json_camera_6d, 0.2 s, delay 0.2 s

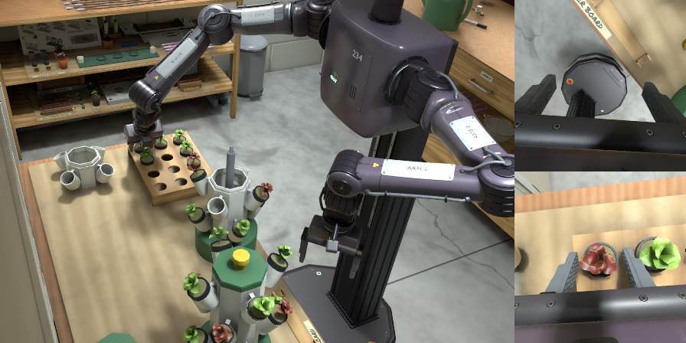R -377 -83 1789, -27 42 87, 90 -21 38, 55. L 164 216 1285, -8 78 62, -94 -27 22, 110. Base. Camera 1138, 8 -78 -62
{"right": {"position": [-0.377, -0.083, 1.789], "rotation": [-0.336, -0.885, 0.321, 0.903, -0.206, 0.377], "gripper": 0.055}, "left": {"position": [0.164, 0.216, 1.285], "rotation": [-0.339, 0.562, -0.755, -0.937, -0.270, 0.220], "gripper": 0.110}, "base": [0.000, 0.000, 0.000]}

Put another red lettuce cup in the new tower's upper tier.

{"right": {"position": [-0.377, -0.083, 1.789], "rotation": [-0.335, -0.885, 0.322, 0.903, -0.205, 0.377], "gripper": 0.045}, "left": {"position": [0.164, 0.216, 1.285], "rotation": [-0.339, 0.562, -0.754, -0.937, -0.270, 0.220], "gripper": 0.110}, "base": [0.000, 0.000, 0.000]}
